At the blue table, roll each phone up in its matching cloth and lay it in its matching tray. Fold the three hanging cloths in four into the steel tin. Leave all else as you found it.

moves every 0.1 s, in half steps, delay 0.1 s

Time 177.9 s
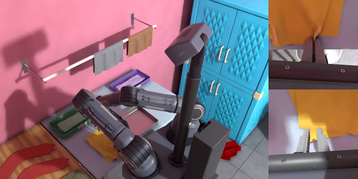C540 R453829539500600500427500431014e498721499 L489837498500600501576500564003e446715484

hold
L501500498
L499498498498498501500
L500494500
L503490503498498501500
L505490505498496499500
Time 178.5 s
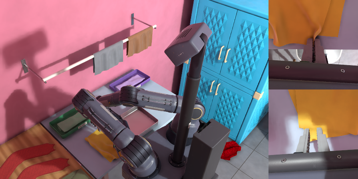C540 R453829539500600500427500431014e498721499 L489836498500600500576500565003e446714484

L504492507500494500500
L503496510500494500500
L504498514500494500500
L504498515500492500500
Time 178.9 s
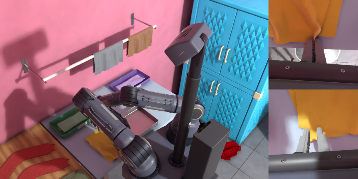C540 R453829539500600500427500431014e498721499 L489835500500600499573501568003e447713484

L504498514500492500500
L502500514500494500500
L502500514500494500500
L501502512500494500500
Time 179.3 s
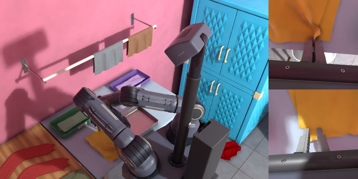C540 R453829539500600500427500431014e498721499 L489835503500600499569500572003e447714485

L501502510501494502500
L500500508501494502500
L500500506
hold
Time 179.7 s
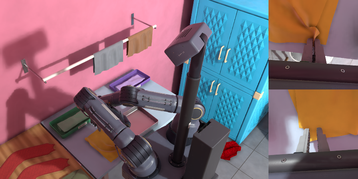C540 R453829539500600500427500431014e498721499 L489835505500600499566501575003e448714485

hold
hold
R504502499501502502500
R506508498501504502500 L502500499
R510514497500508500500 L502502499
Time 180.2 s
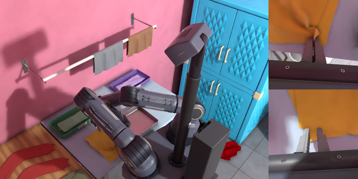C540 R453830539500600500427500432014e498721499 L489836506500600499566501575003e448714485

R514518496500510500500 L502502499502500499500
R514520496500512500500 L502502499
R512520497500512500500 L502502499
R510516497500510500500 L502502501
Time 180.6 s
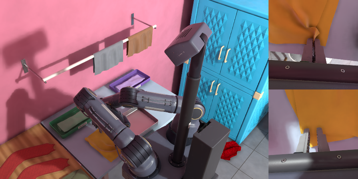C540 R455834538500600500421500438014e498724498 L489836506500600500566500575003e447715485

R510510497501508502500 L502502501
R506504498
hold
hold
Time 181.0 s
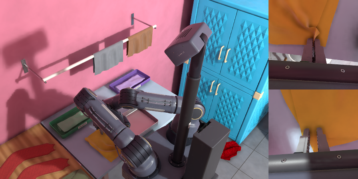C540 R456836538499600500419500442014e498724498 L489837506500600500566500575003e447715486

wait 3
R502500499 L502500499
R502502499
L502502499
R502500499500500500497
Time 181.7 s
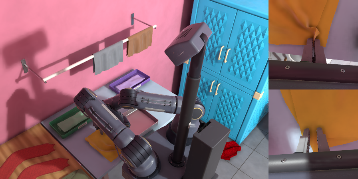C540 R456837538499600500419500442014e498724498 L489837506500600500566500575003e447715486

R500502500500498500500
R497502503500496500500
R495500505500494500508 L502500499
R495500505500494500500
R495500505500494500500
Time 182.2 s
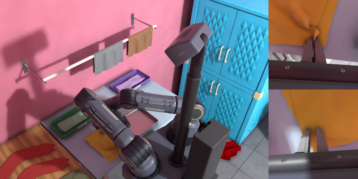C540 R455837539500600500421500439011e497725499 L489837506500600500566500575003e447715486

R495500503500494500500
R495500503500494500500
R495500505501494502500
R493500506501494502500
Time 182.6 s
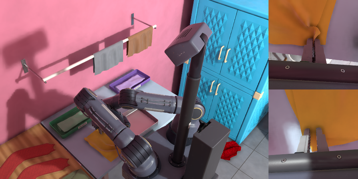C540 R454837539500600500424500436012e497726500 L489837506500600500566500575003e447715486

R493500504500494500500
R495502503500494500500
R495500503501494502500
R495500503
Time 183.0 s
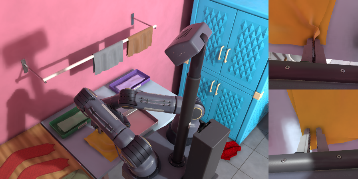C540 R452837540500600500427500432012e497727501 L489837506500600500566500575003e447715486

R499500502500498500500
hold
hold
hold
